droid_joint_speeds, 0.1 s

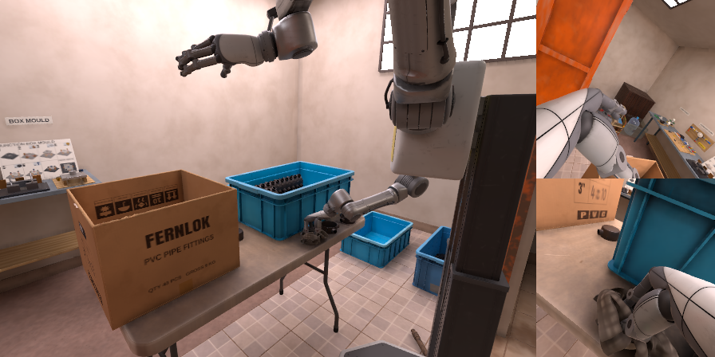R joints -3 30 -50 105 -14 -51 76, 447 -141 22, 4 25 -97, 99 -12 1, 0, tips 17 39 135, 26 53 135, 7 53 135, -11 47 60. L joints -3 127 28 133 -125 76 -11, 540 379 704, 92 -14 -37, -19 -98 -8, 104, tips 9 10 133, 25 -112 135, 7 -113 135, -11 -113 131. Torso joints 865. Base. Camera 60 908 612, 48 -84 -26, -87 -50 -1

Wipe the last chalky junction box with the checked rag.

[0.19, 0.21, 0.15, -0.20, 0.38, 0.26, -0.09, 1.00, 0.000, 0.000, 0.000, 0.000, 0.000, 0.000, 0.000, 0.000, 0.000, 0.000, 0.000, 0.000, -0.08, 0.07, 0.02, -0.04, -0.01, -0.05, 0.05, 0.00, 0.000, 0.000, 0.000, 0.000, 0.000, 0.000, 0.000, 0.000, 0.000, 0.000, 0.000, 0.000, 0.000, 0.000, 0.000, 0.00]
